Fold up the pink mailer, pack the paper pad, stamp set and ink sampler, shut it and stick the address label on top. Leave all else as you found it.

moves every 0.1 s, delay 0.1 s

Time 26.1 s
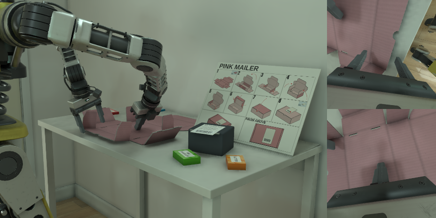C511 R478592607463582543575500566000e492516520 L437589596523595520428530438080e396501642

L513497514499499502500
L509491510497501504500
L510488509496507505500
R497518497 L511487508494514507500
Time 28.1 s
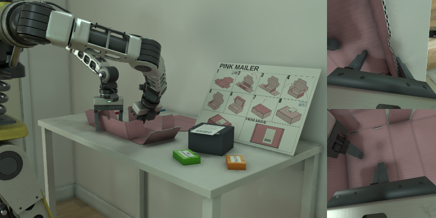C511 R478592608465582544576498565000e492516520 L450593605498600500401498483078e400502638

R498512497 L498516500
R497513498 L498511501
R495513500 L496510503
R493513503 L494510506
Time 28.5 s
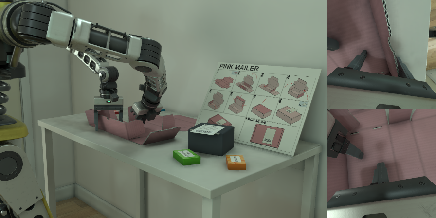C511 R478592608464582544576498565000e492516520 L450593605497600500401497483080e400502639

R491513506 L492509509
R489514508 L491508511
R490516505 L493503508
R492518502 L495498505
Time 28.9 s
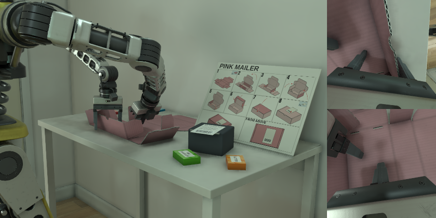C511 R477592610464583543576499565000e491516521 L449593607497600500401497484081e398501640

R493519499 L502497507499503503500
L508498511499505502500
R493517498 L507505510
R493516498 L503511505e504504497
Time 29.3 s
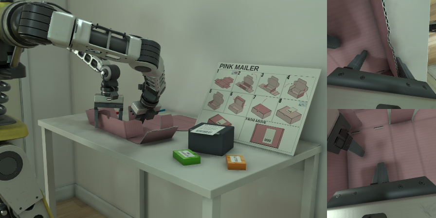C511 R477593610464582544576498565000e491516522 L449592610494600499401494487081e398501640

R493513499 L500516501e503505497
R494511499 L499520501
R494510499 L498521501
hold
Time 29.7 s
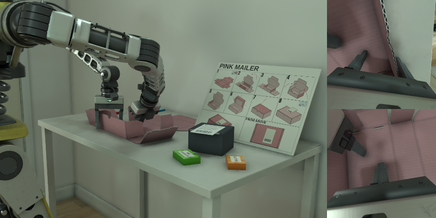C511 R477592610465583544576498565000e491516522 L450593610497600500401497487079e398501640

hold
hold
R494513500498498502500 L497516501
R494515501498497502500 L497512501499499506500
